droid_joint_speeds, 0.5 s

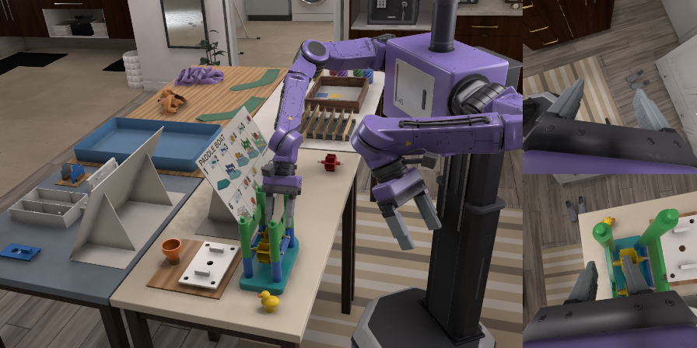R joints 102 -4 58 65 102 42 -4, 591 145 181, 28 42 -86, 83 -56 0, 43. L joints 149 72 33 108 21 149 77, 408 499 333, -23 52 -82, 91 42 1, 80. Torso joints 838. Base. Camera 907 1209 963, -22 -84 -50, -95 29 -7

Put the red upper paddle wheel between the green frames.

[0.48, 0.21, 0.15, 0.31, 0.15, 0.31, -0.07, 0.15, -0.01, 0.00, 0.00, 0.00, 0.00, 0.00, 0.00, 0.15, -0.001, 0.000, 0.000, 0.000]
